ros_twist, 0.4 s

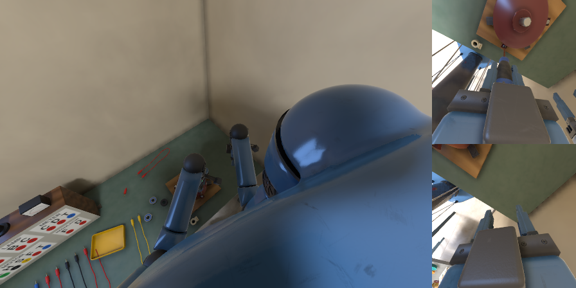R 352 -380 201, 0 0 -100, 75 -66 0, 52. L 338 -151 222, 0 0 -100, 37 -93 0, 30. Base. Camera 86 -45 951, 44 -35 -83, -62 -78 0

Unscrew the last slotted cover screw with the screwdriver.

right_twist: {linear: {x: 0.000, y: 0.000, z: 0.000}, angular: {x: 0.00, y: 0.00, z: 0.00}}
right_gripper: {position: 0.052}
left_twist: {linear: {x: 0.003, y: 0.004, z: -0.002}, angular: {x: -0.01, y: 0.00, z: -2.23}}
left_gripper: {position: 0.020}
cmd_vel: {linear: {x: 0.000, y: 0.000}, angular: {z: 0.000}}
